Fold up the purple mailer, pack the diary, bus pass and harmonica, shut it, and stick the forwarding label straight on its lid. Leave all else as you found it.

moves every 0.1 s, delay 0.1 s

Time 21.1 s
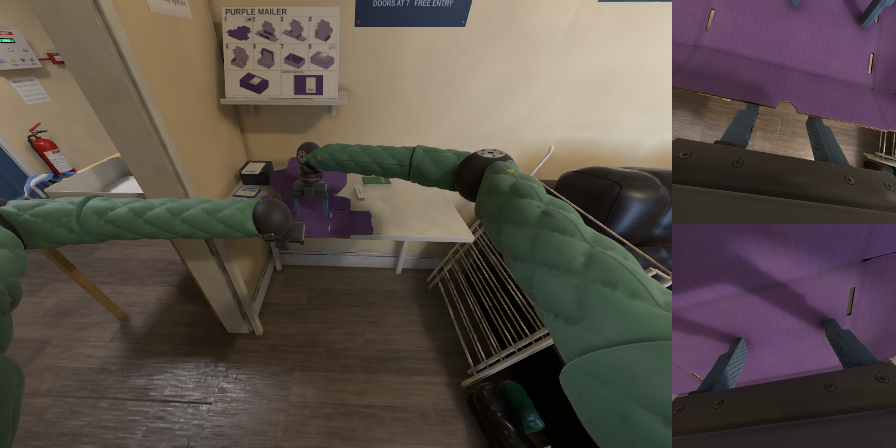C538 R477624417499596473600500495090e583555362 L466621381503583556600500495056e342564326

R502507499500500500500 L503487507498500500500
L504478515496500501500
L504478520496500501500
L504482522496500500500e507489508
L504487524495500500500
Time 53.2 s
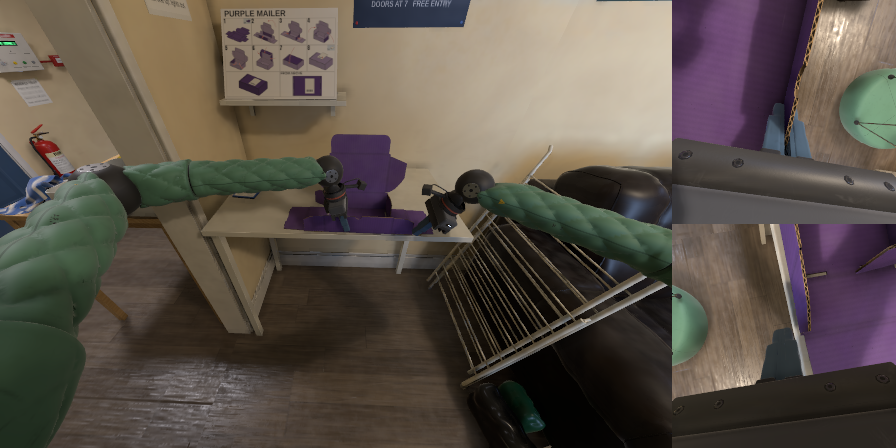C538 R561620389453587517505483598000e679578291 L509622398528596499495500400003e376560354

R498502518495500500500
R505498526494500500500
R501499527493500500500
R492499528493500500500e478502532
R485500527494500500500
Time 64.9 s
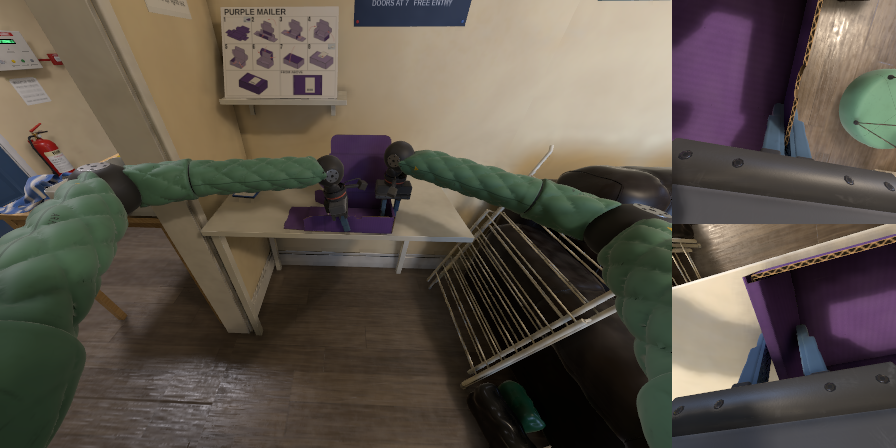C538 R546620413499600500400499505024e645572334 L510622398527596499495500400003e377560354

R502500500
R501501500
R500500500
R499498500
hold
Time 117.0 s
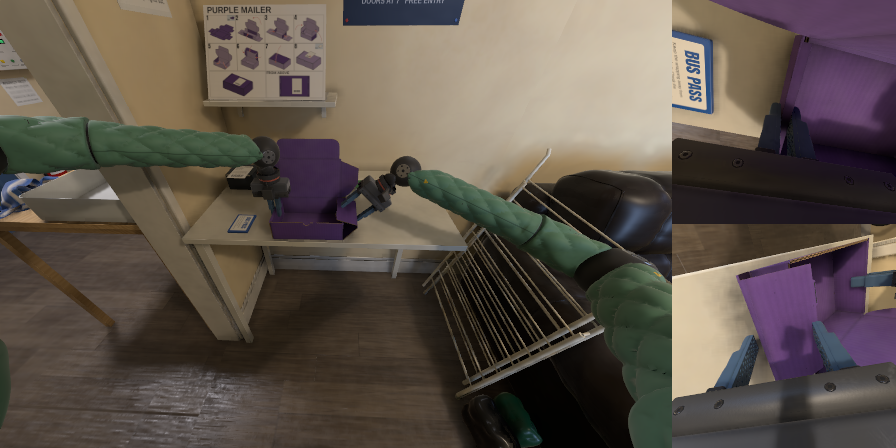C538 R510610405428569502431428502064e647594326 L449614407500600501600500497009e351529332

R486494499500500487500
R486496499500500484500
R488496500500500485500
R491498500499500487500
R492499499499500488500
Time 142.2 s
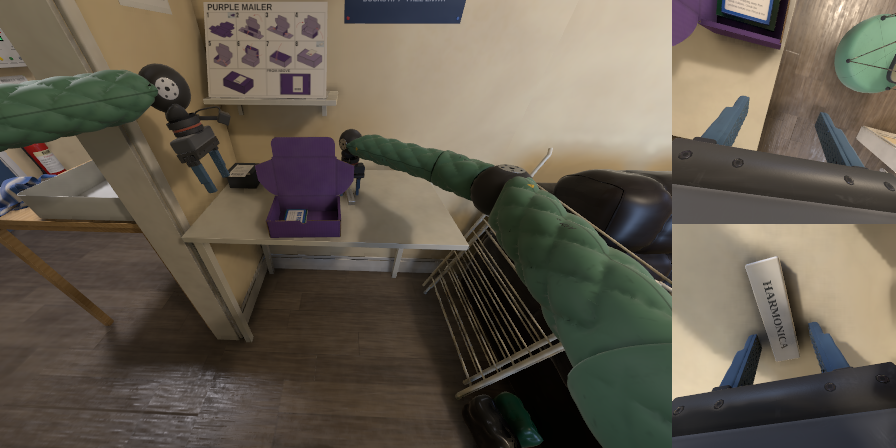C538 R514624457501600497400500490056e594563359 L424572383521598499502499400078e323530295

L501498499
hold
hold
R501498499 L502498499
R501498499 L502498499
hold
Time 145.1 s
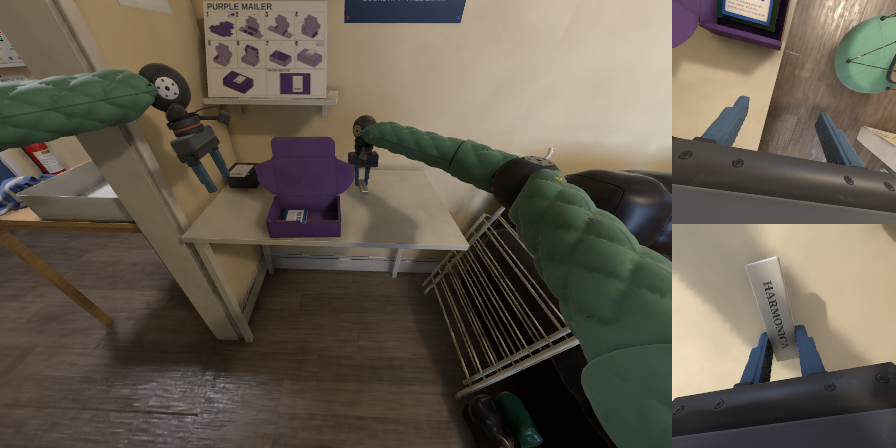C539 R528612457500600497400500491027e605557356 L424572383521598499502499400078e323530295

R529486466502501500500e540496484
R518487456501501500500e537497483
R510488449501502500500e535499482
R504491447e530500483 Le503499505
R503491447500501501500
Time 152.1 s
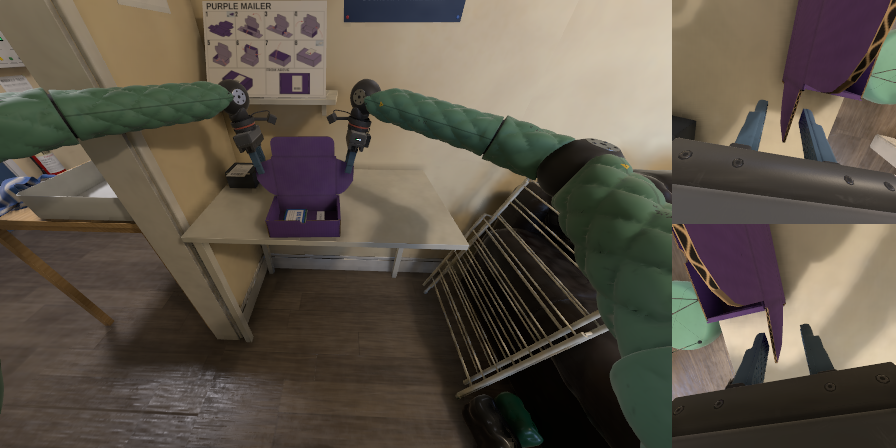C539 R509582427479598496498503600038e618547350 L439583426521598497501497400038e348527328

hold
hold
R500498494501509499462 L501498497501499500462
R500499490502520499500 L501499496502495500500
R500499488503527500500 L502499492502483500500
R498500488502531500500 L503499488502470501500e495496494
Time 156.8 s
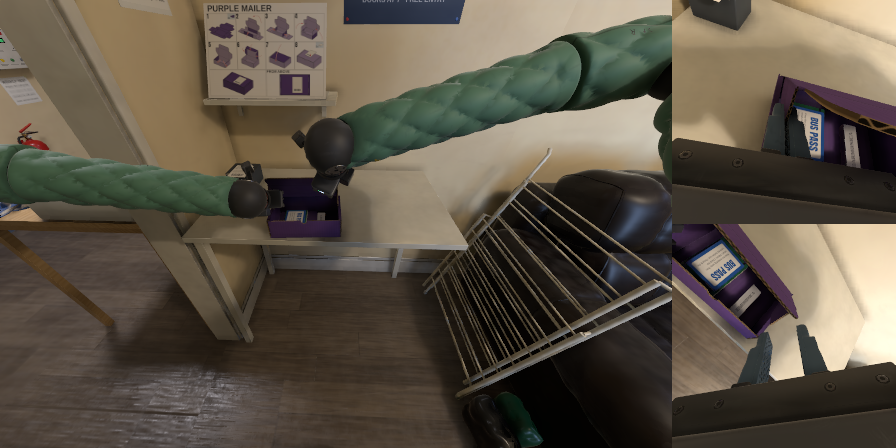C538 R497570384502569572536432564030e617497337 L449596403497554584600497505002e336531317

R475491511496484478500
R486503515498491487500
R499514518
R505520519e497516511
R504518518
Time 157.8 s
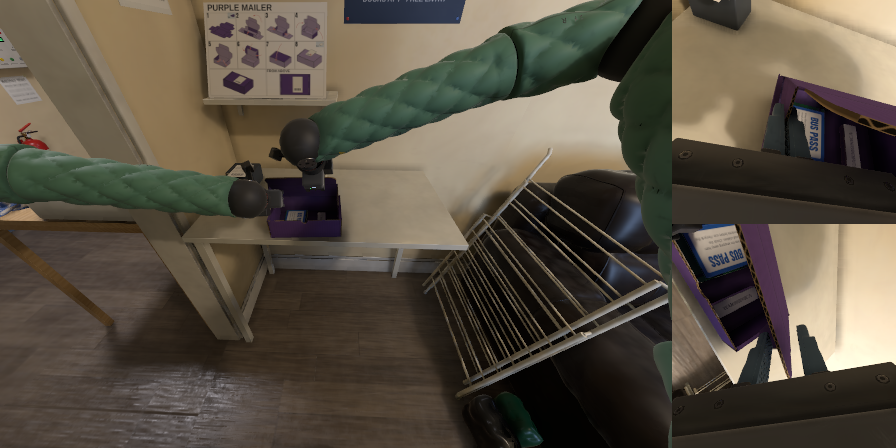C538 R489576396509572569498431572030e602494342 L449596403497554584600497505002e337531317

hold
hold
R501498499
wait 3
R501498498500500500470 L500500499499500500540
L500500499499500500540
L500500499499500500540
R501499499 L501499500499500500540
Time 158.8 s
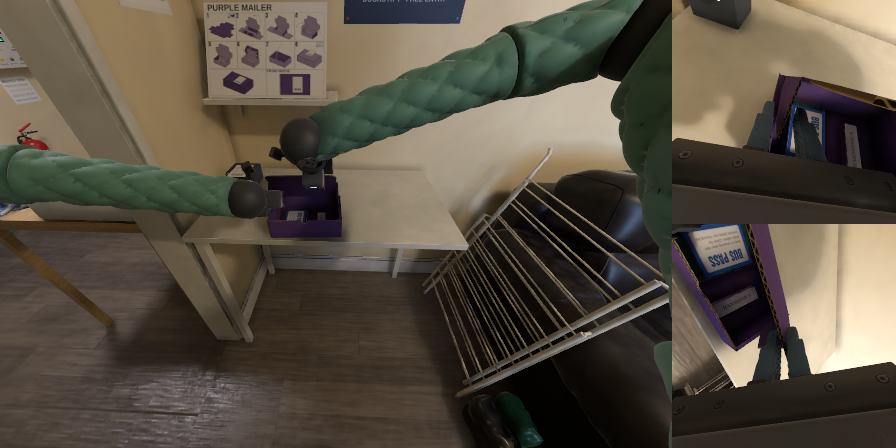C538 R489576396509572569498431572003e602494342 L449597403497554584600497505034e336531317

L501498499499500500540
L501498499500500500522
hold
hold
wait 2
L501495494500501501500
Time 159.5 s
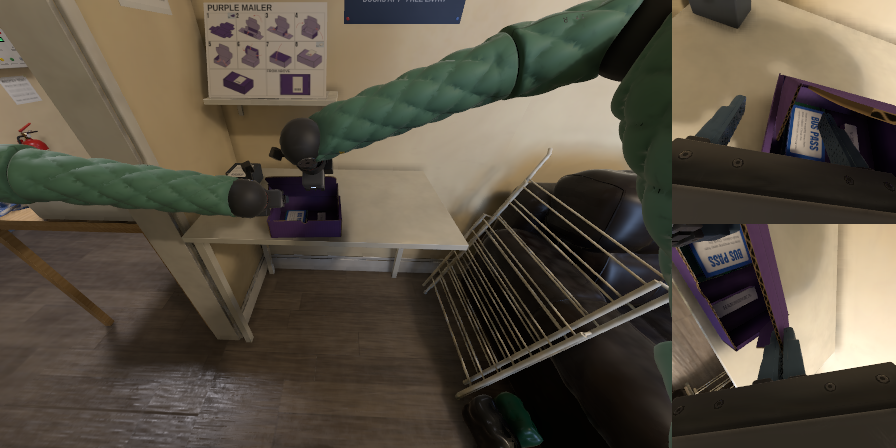C538 R489576396509572569498431572002e602494342 L449597403498555584600497505085e336531317

L501489485500502502500e499495496
L501484478500502502500e498492493
L502483476500502503500e495492492
L491487481e489500485
L473493490500501501500e477510470
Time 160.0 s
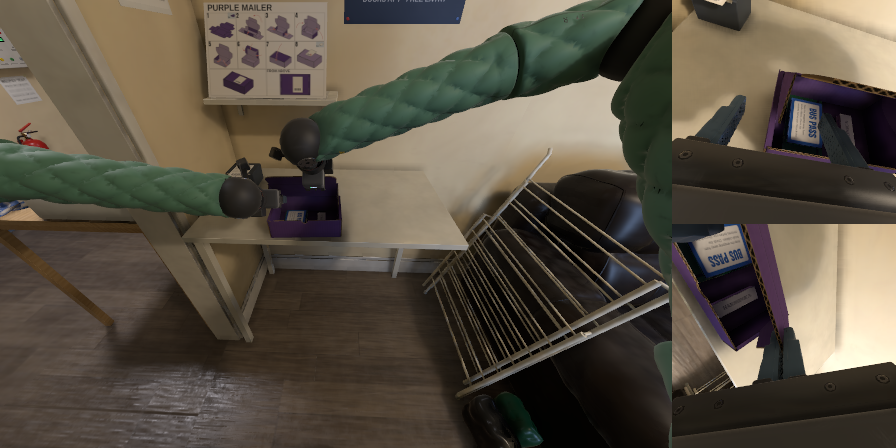C538 R489576396509571569498430572002e603494342 L449591395498555584600500502085e335527313

L472501499498508502500e473513464
L489509504494520506500e479509471
L504512506492529508500e490499481
L510512506491533509500
L509511505490532509500
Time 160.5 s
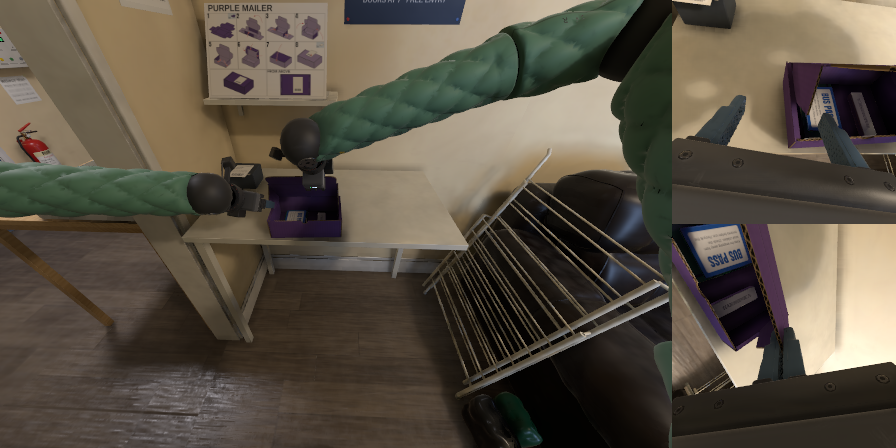C538 R489576396509571569498430572002e603494342 L441593394511560579598506482085e324531297

L507509505491529508500
L507507506492526507500
L506506507492525507500
L505505508493525507500e514488518
L504504509493524507500e509509520
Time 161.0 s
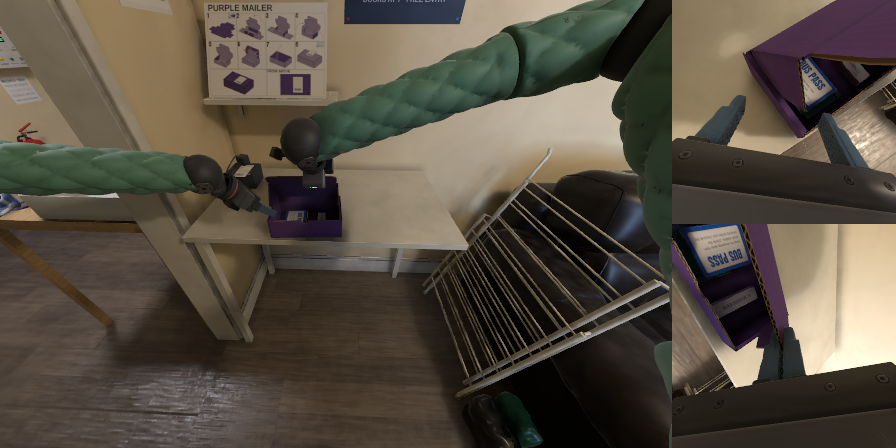C538 R489576396508571569498430572002e603494342 L445599398540576551568512428085e326522297

L503502510492525507500e508522524
L501502511491528508500
L502502512492529508500
L503505513492529508500
L501510510493523506500e524504533
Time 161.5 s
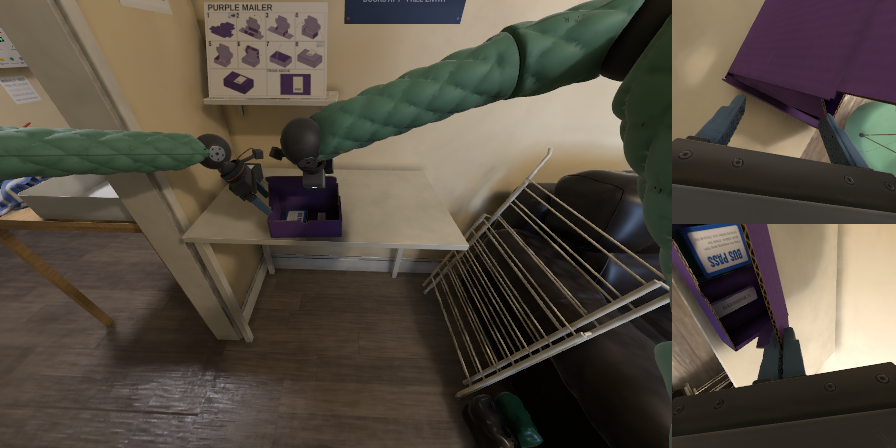C538 R489576396508571569498430572002e603494342 L445602405545588516524506403085e332527309

L501517505497512503500
L500517500
L500509498
hold
hold
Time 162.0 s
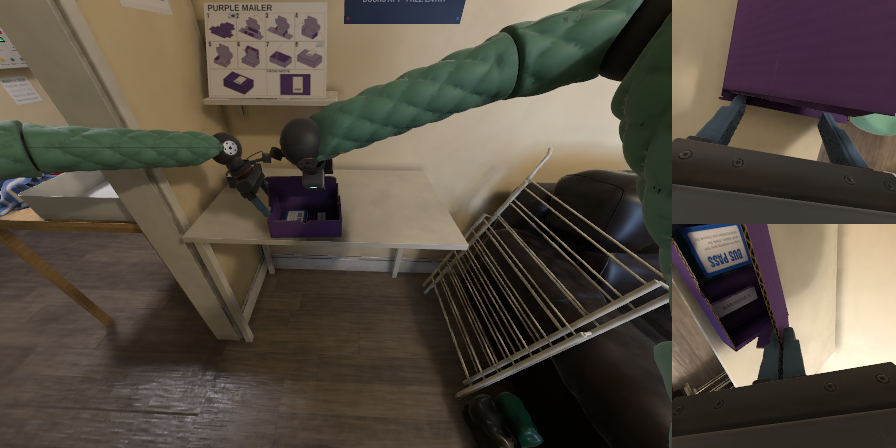C538 R489576396508571570498430572002e602494342 L445607408543590501502500400085e337529317

R502513489512500500500
R503526478524501500500
R503534476530501500500
R503534481529501500500
R502537485529501500500e451529525
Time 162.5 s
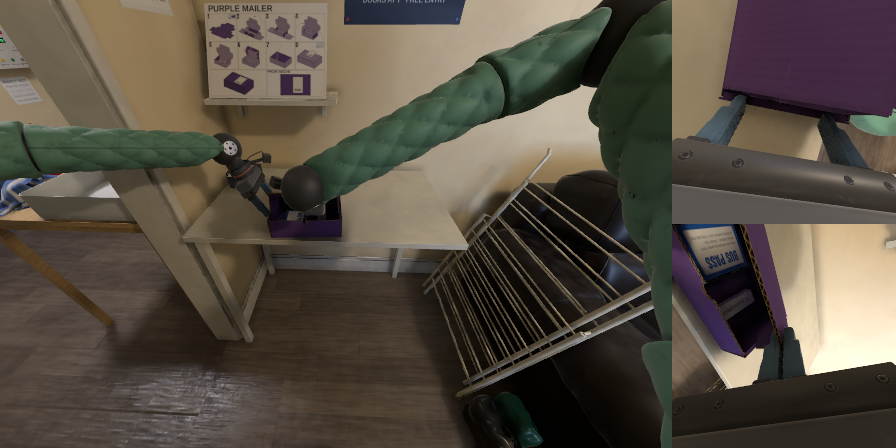C538 R489584390508548587499413549002e596497346 L446607408544590501502500400085e337529318

R502536488528501500500
R502522493518501500500
R502506498
R502488503503501500500e489485496
R502476507504501500500e485469489
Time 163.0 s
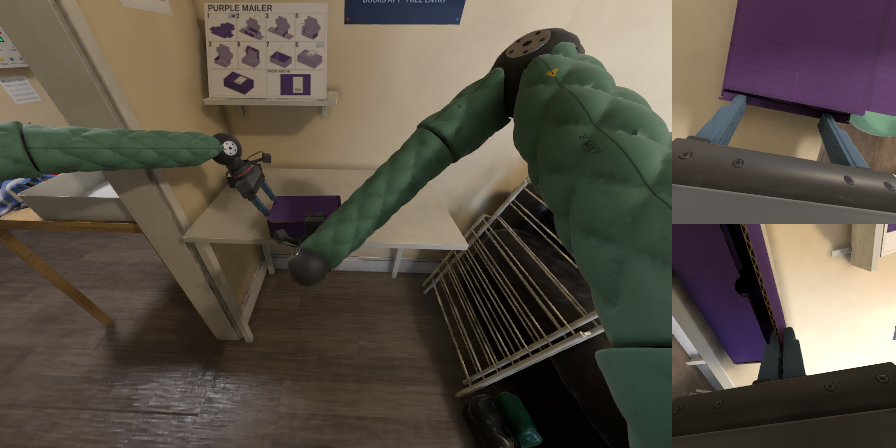C538 R490598384507513599500401513002e578508355 L446607408544590501502500400085e338529317

R501471511505501500500e491472488
R501470514505501500500e499480490
R501471518506501500500
R501473520506501500500
R501477520506501500500
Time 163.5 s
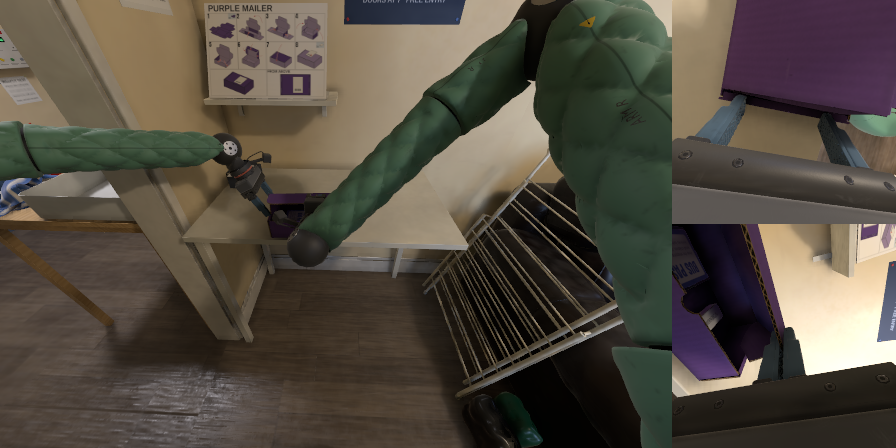C538 R490585391507507600500400507002e576494349 L446607408544590502503500400085e337529318

R501481518
R501487510491501500500
R501491501478502500500
R502494496473501499500e535499492
R502495496475500500500
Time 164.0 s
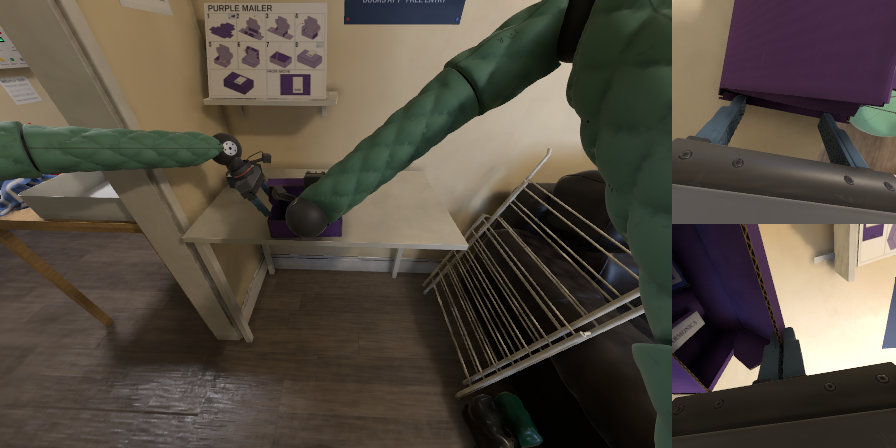C538 R489577398508520598499402520002e585488344 L446607408544590502502501400085e337529317

R501496497485500500500
hold
hold
R501498498500500501540
R501498498500500501540
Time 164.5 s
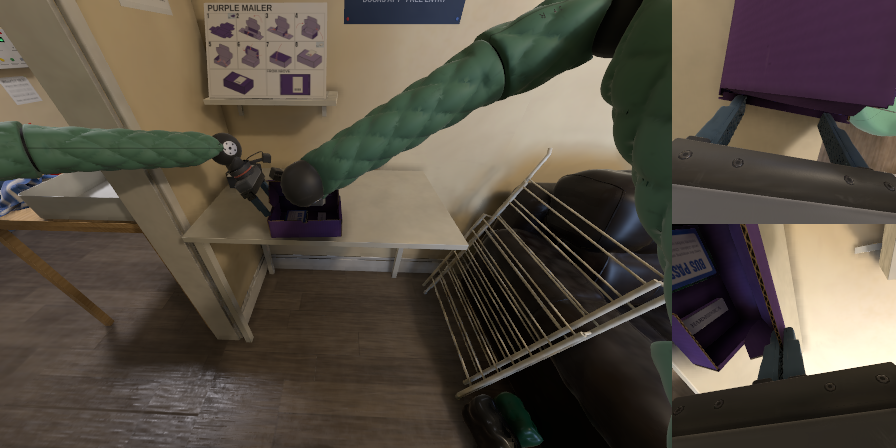C538 R489576397509542590499410543002e593487341 L445607408544590501502501400085e337529317

R501498498501499500540
R501498498501499500540
R501499499500500500520
hold
R500498496
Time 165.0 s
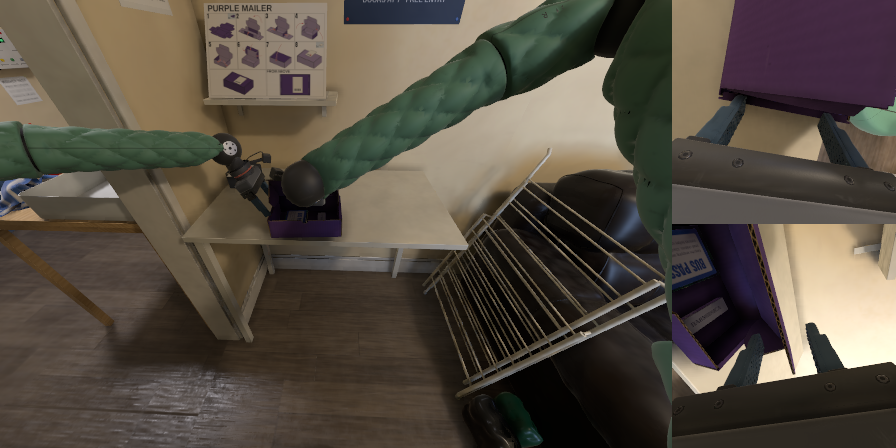C538 R489576397508542590499410543050e593487341 L445607408544590501502501400085e337529317

R499488482497500500500
R497478468494502502500
R495479475491511510500e500497498
R494487491489520519500e497511508
R493493500488525523500e498520513
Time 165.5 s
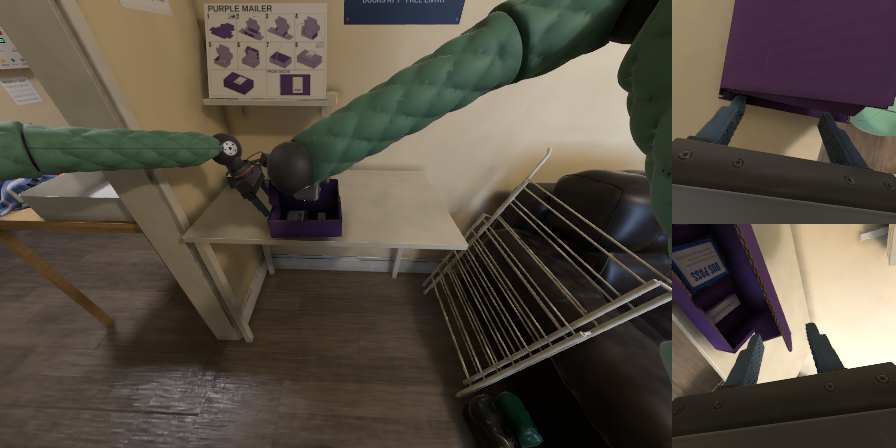C538 R488569388511550586508414550050e594484339 L445607408544590501502501400085e337529318

R494494500488527524500e500523514
R494494499488527524500e502524513
R494493500488526524500e504524512
R494494501488526524500e505525512
R493495502489526524500e506526512
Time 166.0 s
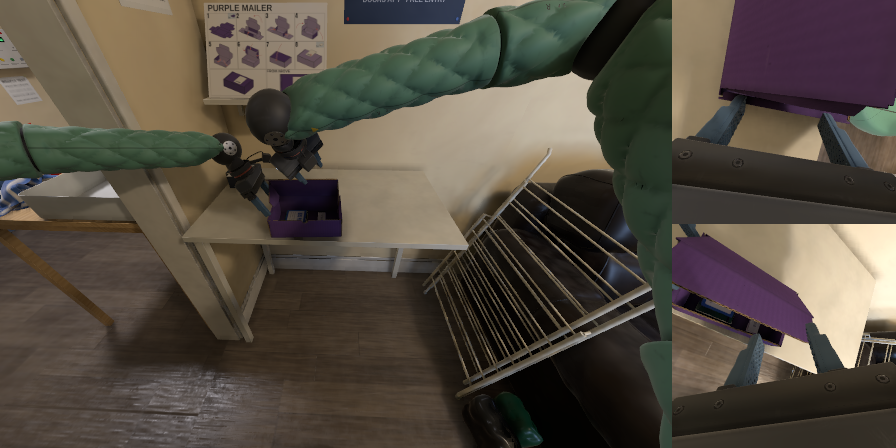C538 R484566388519578560571447546050e595494345 L445607408544590501502501400085e337529317

R493497503489526524500e507527511
R493498504488525523500e509528510
R492499505489524523500e509528509
R491499506490523521500
R495499503494514513500
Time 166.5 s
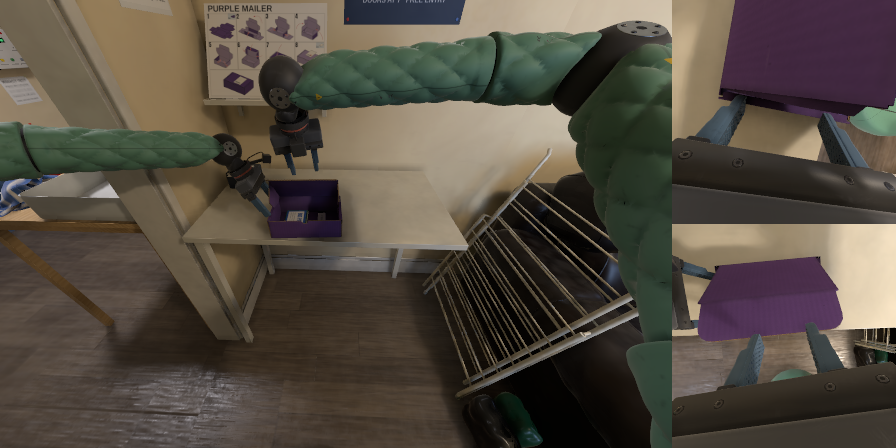C538 R479565390504594535599492510050e600507349 L445607408544590501502501400085e337529317

hold
R500498499500500501500
hold
R501501499
R502509497501499500500
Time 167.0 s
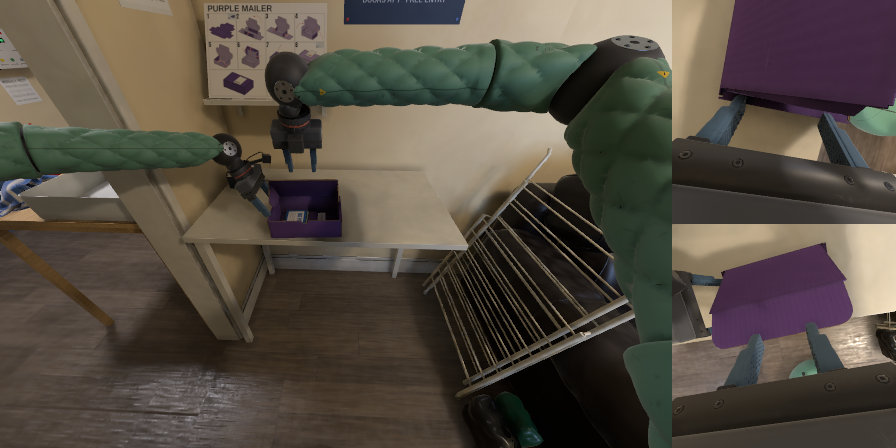C538 R478565391499595531600500502050e602511350 L445607408544590501502501400085e337529317

R502516495502499500500
R502518493504500500500
R502518492507500500500
R501524487515500500500
R501530485522500501500
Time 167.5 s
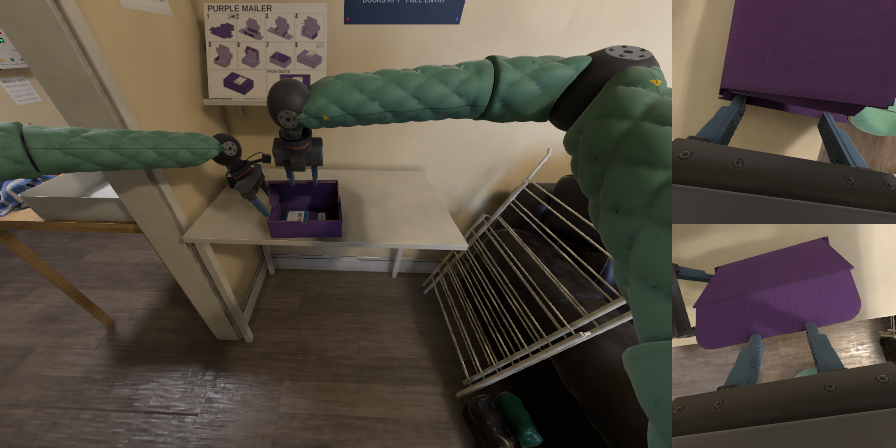C538 R478575388499592540600500503050e603513350 L445607408544590501502501400085e337529317

R502532487525500501500
R502531492524500500500e488507506
R501528498518500500500e488510507
R500526504510500500500e491515508
R500522509499500500500e497518507
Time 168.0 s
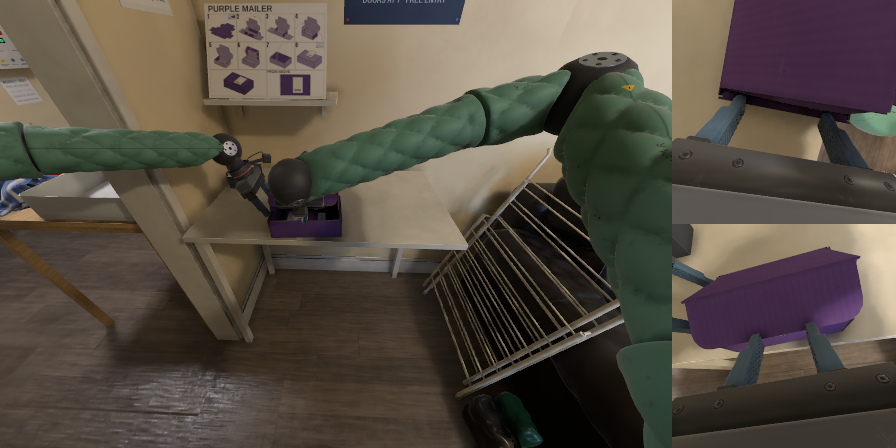C538 R478589383498571570600500503050e600515352 L445607408544590501502501400085e337529318

R501518511489500500500e502517504
R501514512480500499500e505516503
R501510511473500499500e504516503
R501507510470500499500
R501506508471500500500
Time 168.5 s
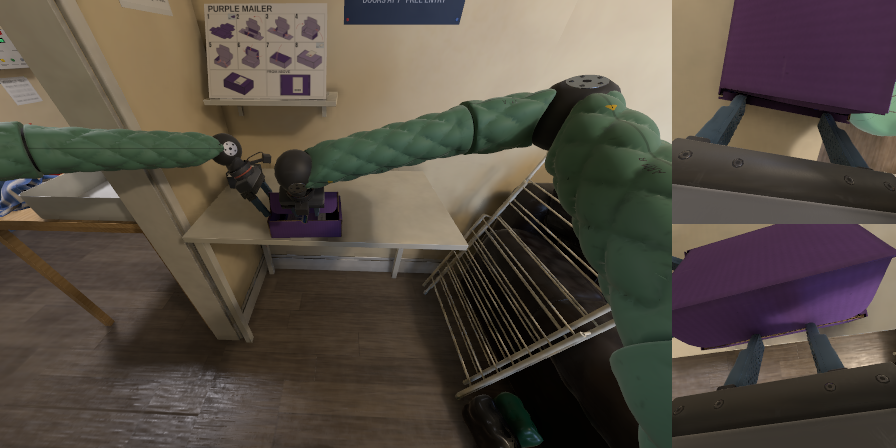C538 R478599388499586551600500503050e601523354 L445607408544590501502501400085e337529317

R500512505479500500500
R501518502489500500500
R501517500495500500500
R501512500
R500506500
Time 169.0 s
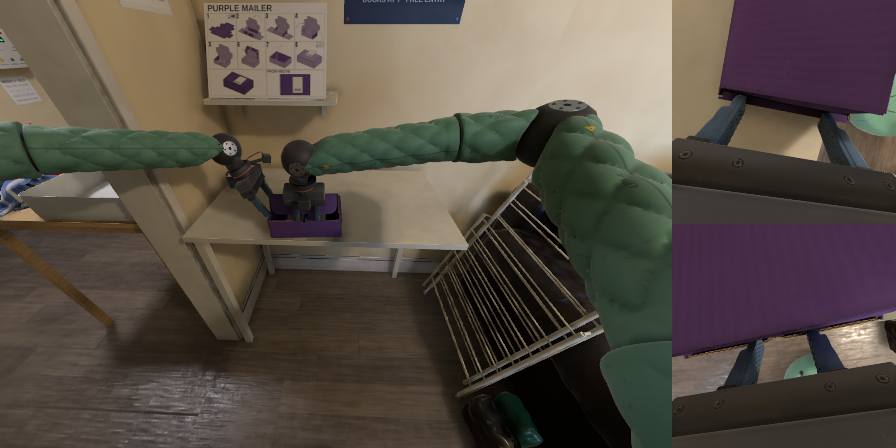C538 R478607390499598521600500503050e601532356 L445607408544590501502501400085e337529317

hold
hold
L500503499
L500494500
L499475504500500503500e507489505
L498456509500500504500e509482505
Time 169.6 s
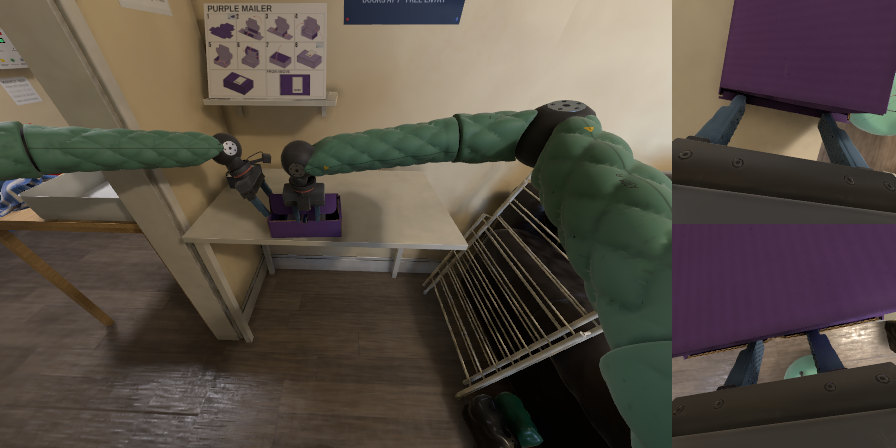C538 R478607390499598521600500503050e601532356 L445607408543590501502500400085e337529317

L497447511500499504500e511478505
L500450510500499503500e512482507
R500505500 L518464508500500503500e520483516
L537483505500500503500e529485526
L545500503500500503500e532489529
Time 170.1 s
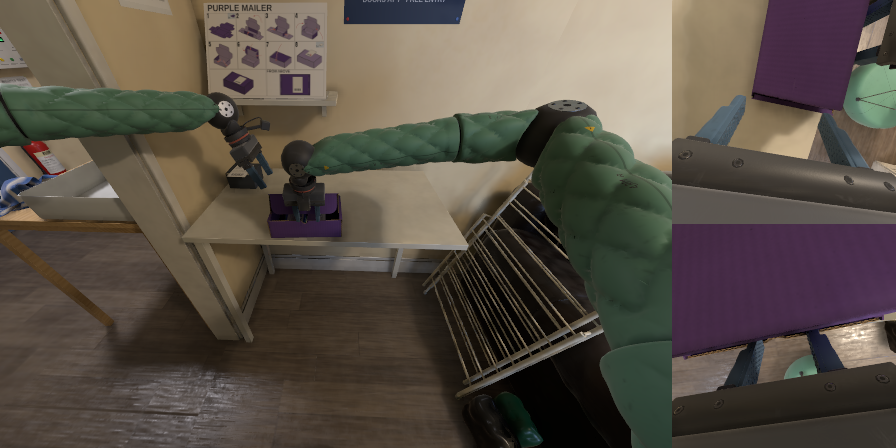C538 R478607390499598521600500503050e601532356 L447584414538593501503500400085e342518319

L541510501500500503500e530496528
L525516499e520503520
R500505500 L508517499e508508511
L499517499e503512508
L499517499e504510508
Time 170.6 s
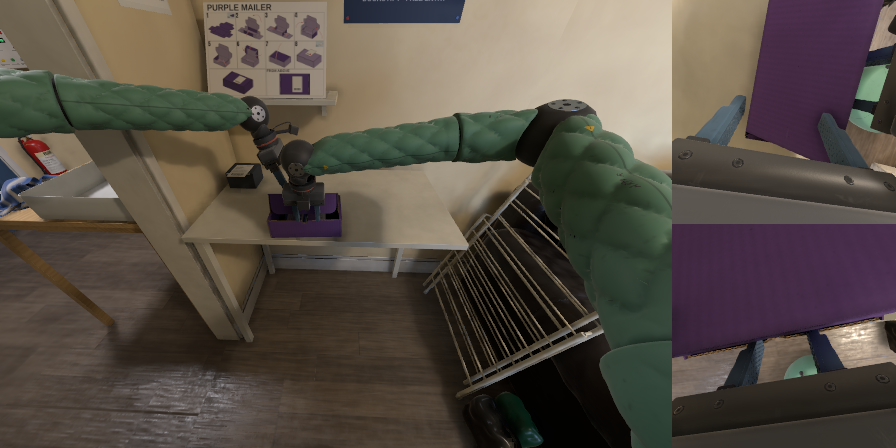C538 R478606390499598521600500503050e600531356 L462589414534594501503500400085e352515328

L500521499
R500504500 L501521500
R501499499 L501515500
R502491494 L501510500
R502475482e501487497 L501509498
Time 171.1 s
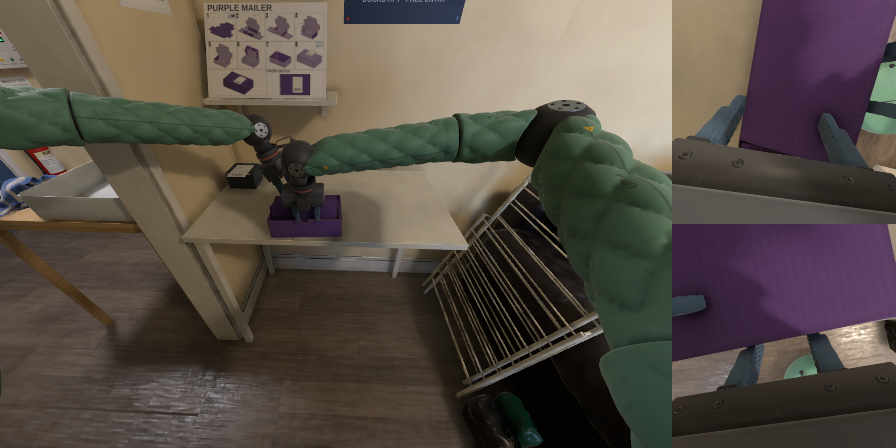C538 R478607390499598521600500503050e601532356 L462599414534594500503499400085e353519330

R504463470 L501510497
R515465465 L501511498
R527474467 L501513499
R522485479 L501512500e505508507
L501509500e505505506
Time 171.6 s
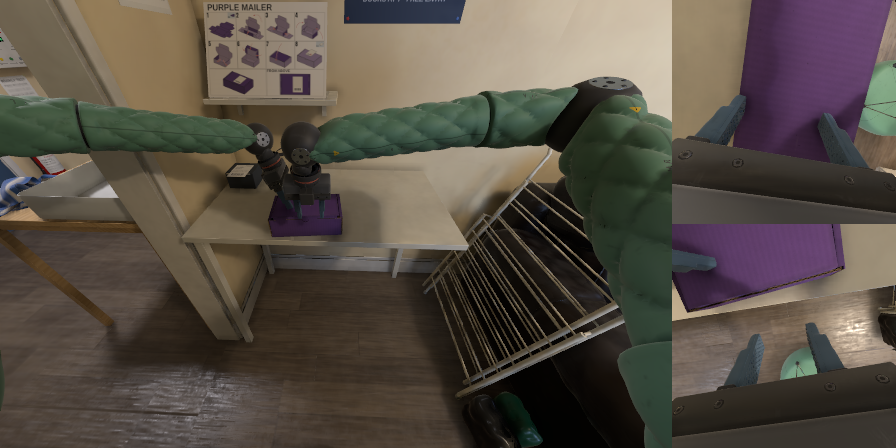C538 R484592376499598522600500503050e609522351 L463605414534594501503500400085e353522331

L500507500
hold
hold
hold
hold
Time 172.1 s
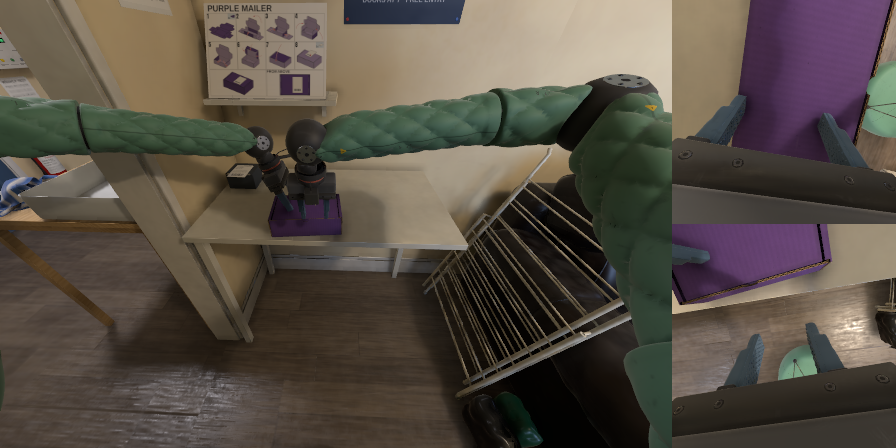C538 R486592375499598521600500503050e610522350 L462606415535594503503502400085e352521331

hold
R501499499500500500485 L501496499
R502499502499500500500 L499485499
R507499516497500501500 L492469503501499502500e501489497
R512499531494499502500 L482459507506497505500e498480491
R515500538492499503500 L471468513513495510500e497478488
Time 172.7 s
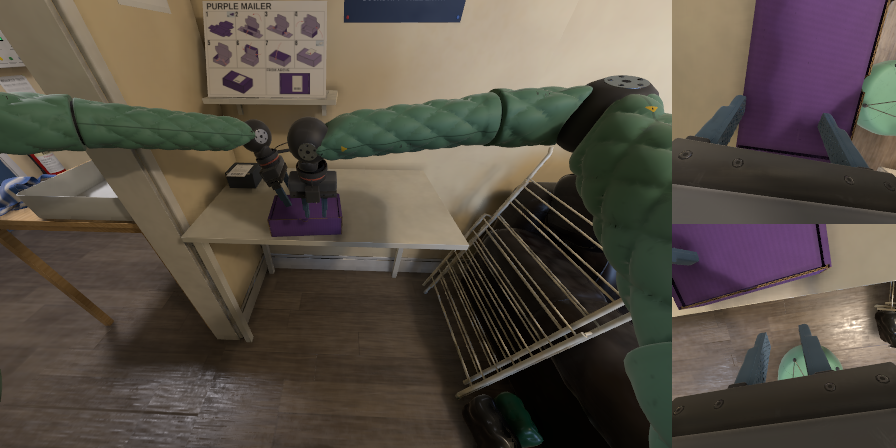C539 R486592375499598520600500503035e612523349 L461602414534594502503501400085e352519329

R515501540491499503500 L461482520519493515500e497480488
R515502541491499503500 L456491524521492517500e494492490
R514501541491498503500 L456495525521492517500e492504494
R514502540491498503500 L456497524522493517500e491513497
R515501541491499503500 L456496525523492517500e492516499
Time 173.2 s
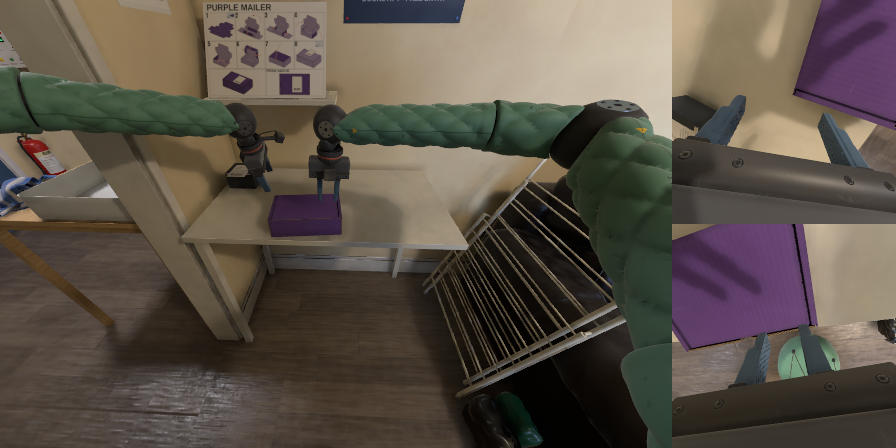C538 R494593400494600501600506505035e614532350 L440591426507593536511535407085e347511320

R515501540491499503500 L457498526522492517500e495515502
R515500541491499503500 L457501527522492517500e496523506
R515501540493499503500 L459504528523492517500e499525510
R514502537495499502500 L459508529522492517500e502526513
R509500522 L461507530518494514500e500532512
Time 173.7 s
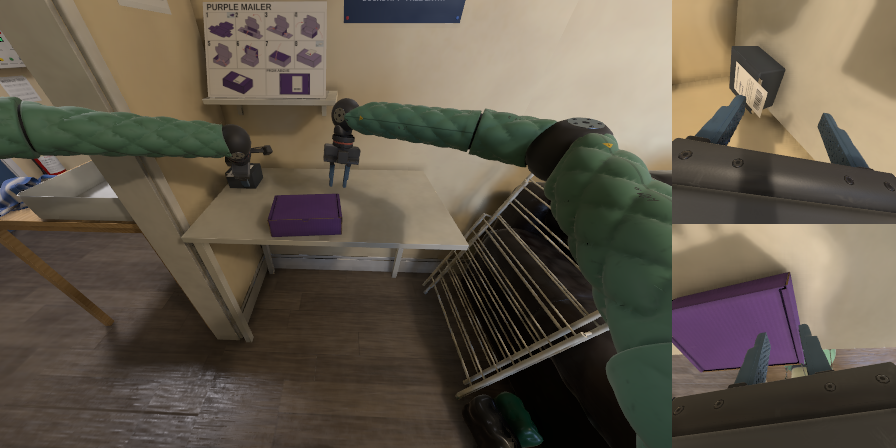C538 R502594422488598484599513506035e609539354 L416591441474568568506572430085e342520319

R503500506 L463507527512496509500
L476504515507498505500
hold
hold
hold
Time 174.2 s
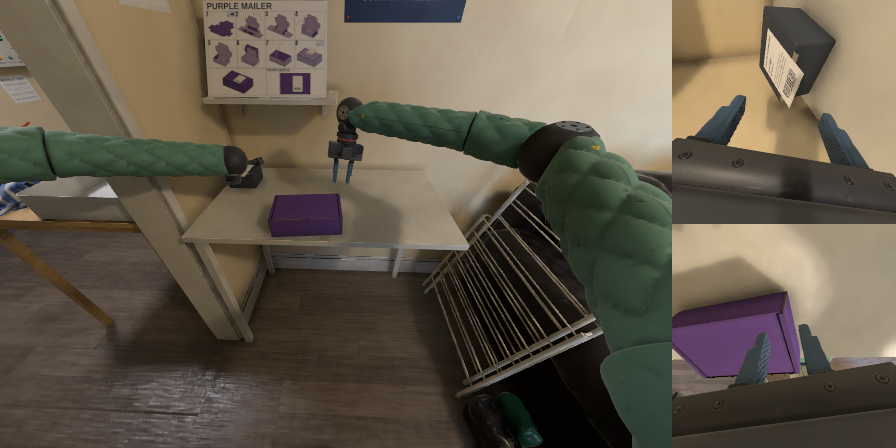C539 R504595428488598482599514506035e608540354 L401594452461550577498584446085e340529320

hold
R500499499
hold
R500498498
hold
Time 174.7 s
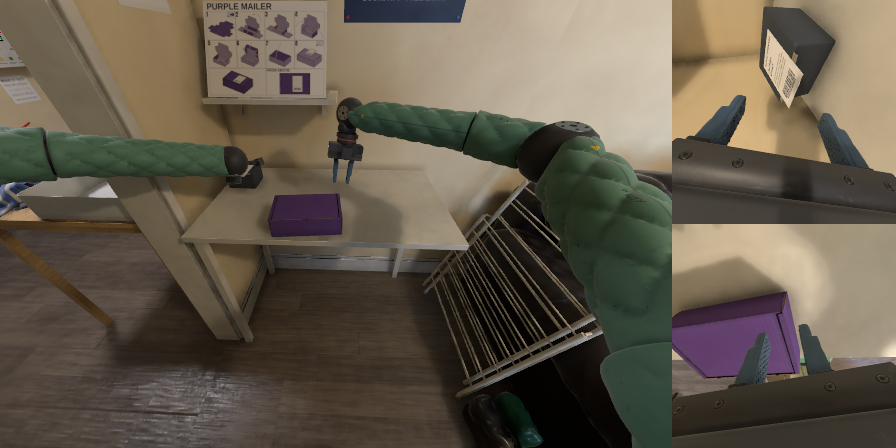C539 R504595428488598482599514506035e607540354 L401595452461549578498584446085e340529320

hold
hold
L499504504500500500460
L497509510500500500460
L496512512500500500460
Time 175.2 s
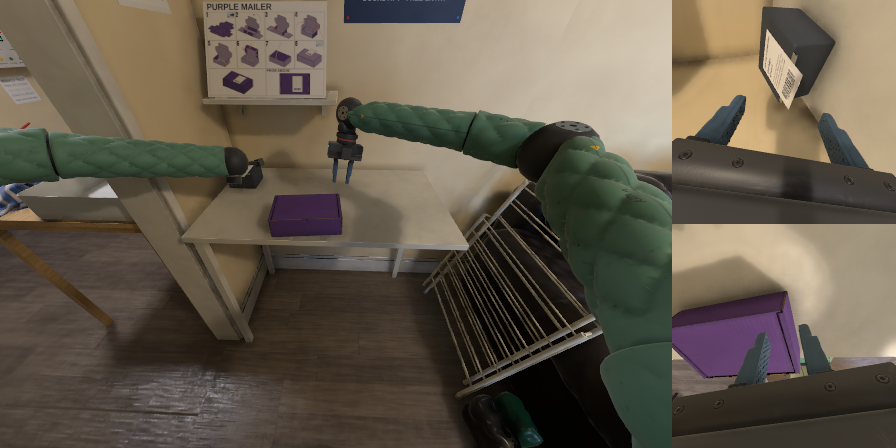C538 R504595428488598482599514506035e607540354 L401595452461549578498584446085e340530321

L496512512500501500460
L495511512500501500468
L495510512
L495509512
L495507512
